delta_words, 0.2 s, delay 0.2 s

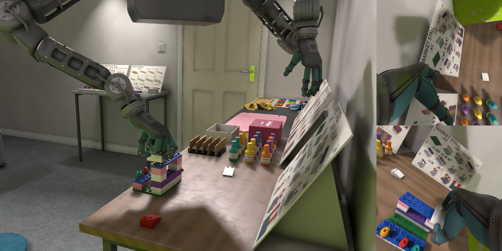R -83 288 821, 2 100 0, 90 -2 -43, 26, tips 16 19 108, 16 75 108, 6 45 63, -10 44 55. L 348 82 999, -16 89 43, -30 -46 83, 96, tips 15 12 123, 21 -106 124, 4 -106 125, -13 -107 122. Base. Camera 390, 0 22 97, 100 -2 0

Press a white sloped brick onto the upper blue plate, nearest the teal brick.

R left 2 down 9 near 2 tipaway 1 close 15t501520492i503482494m500500500r500500500 L right 0 B500500500
